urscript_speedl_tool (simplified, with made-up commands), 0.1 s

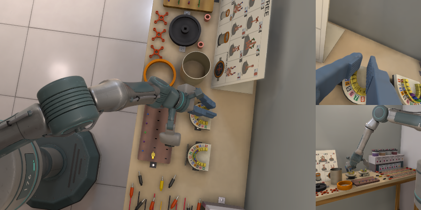R 200 1218 131, 78 59 -20, -13 -15 -98, 15. Base. Camera 1301, 1 99 13, 100 -1 0

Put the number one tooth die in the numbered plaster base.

speedl(in_tool([-0.021, -0.008, 0.012, 0.00, 0.00, 0.00]), a=5)
rq_move(211)
set_base([0.000, 0.000, 0.00])
